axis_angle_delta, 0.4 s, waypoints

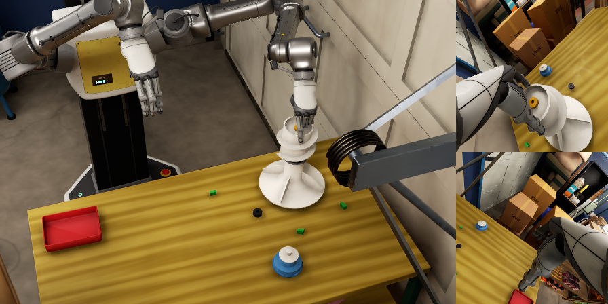R 614 12 528, 0 0 -100, 100 0 0, 104, tips 9 -10 133, 25 112 135, 7 113 135, -11 113 131. L 605 458 268, 0 0 -100, -97 26 0, 62, tips 10 4 135, 17 -99 136, 7 -49 68, -11 -46 60. Base. Camera 1828 -244 1544, -66 26 -70, 35 94 1

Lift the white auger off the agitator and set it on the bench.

right position: 0.0 0.0 0.0; rotation: 0.84 -0.55 -0.01 0.1
left position: 1.3 -2.0 7.0; rotation: 0.11 0.97 -0.23 0.2; gripper: 4.7; thumb: -0.1 -1.5 0.2; index: 0.0 1.8 0.0; middle: 0.0 0.1 0.0; ring: 0.0 0.0 0.0
base: 0.0 0.0 0.0
